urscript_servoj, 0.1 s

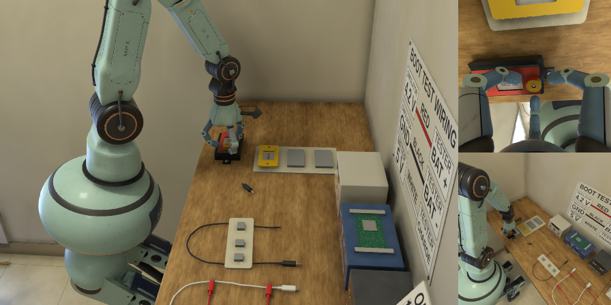R joints -25 0 142 -10 28 162, 234 119 34, 0 0 -100, -62 -78 0, 45, tips 0 -31 133, 27 15 132, -26 16 132. Torso joints 165. Camera 324 -1143 811, -6 85 -53, 100 4 -4
servoj([-0.4398, -0.0072, 2.4867, -0.1725, 0.4881, 2.8254])
rq_move(173)
set_thumb([0.000, -0.031, 0.133])
set_index([0.027, 0.015, 0.132])
set_middle([-0.026, 0.016, 0.132])
set_torso([0.165])

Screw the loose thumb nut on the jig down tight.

servoj([-0.4431, -0.0392, 2.4788, -0.1619, 0.5272, 2.8154])
rq_move(174)
set_thumb([0.000, -0.030, 0.133])
set_index([0.026, 0.015, 0.132])
set_middle([-0.026, 0.017, 0.132])
